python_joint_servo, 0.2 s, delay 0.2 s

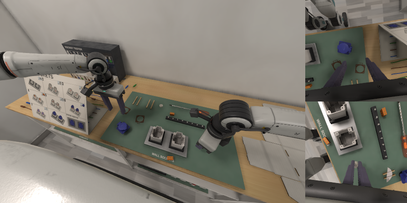R joints 91 37 -104 123 -102 79 23, 371 -127 78, 9 -2 -100, 89 -44 9, 12. L joints 104 65 -112 115 -88 80 -132, 405 309 116, 0 0 -100, -1 100 0, 68. Torso joints 377. Base. Camera 145 24 545, 64 21 -74, 31 -95 0
right.servo_j([1.585, 0.652, -1.818, 2.143, -1.783, 1.375, 0.407])
right.gripper.move(0.012)
left.servo_j([1.812, 1.141, -1.949, 1.999, -1.543, 1.388, -2.299])
left.gripper.move(0.068)
torso.move(0.377)
base.move(0.000, 0.000, 0.000)

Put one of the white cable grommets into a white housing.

right.servo_j([1.640, 0.224, -1.998, 2.344, -2.353, 1.671, 0.761])
right.gripper.move(0.009)
left.servo_j([1.812, 1.142, -1.949, 1.999, -1.544, 1.387, -2.299])
